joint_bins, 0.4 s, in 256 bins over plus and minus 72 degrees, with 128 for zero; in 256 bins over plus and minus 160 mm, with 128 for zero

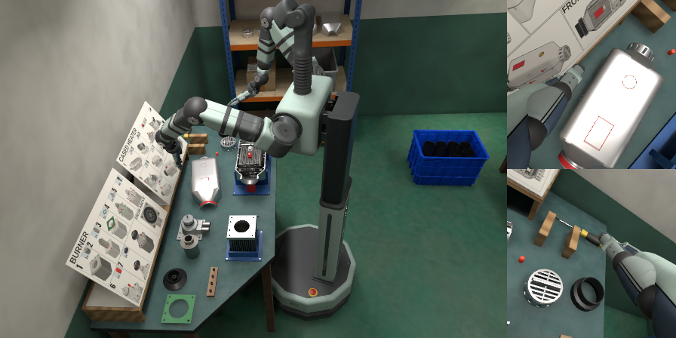R joints 144 9 -17 136 -21 23 -14, 425 -239 1010, -4 19 -98, 100 -6 -5, 25, tips 47 87 63, 23 120 81, 3 129 86, -15 122 82. L joints 120 15 13 81 -5 -48 19, 510 141 999, -64 -49 -59, -67 -2 74, 25, tips 47 -87 63, 22 -121 81, 4 -129 86, -15 -122 82. Torso joints 821. Base. Camera -275 1161 2060, 32 -66 -68, -92 -37 -7

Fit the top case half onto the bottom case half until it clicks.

126 111 146 121 146 116 204 79 128 128 128 128 128 128 128 128 128 128 128 128 108 127 136 111 127 124 135 80 128 128 128 128 128 128 128 128 128 128 128 128 128 128 128 128
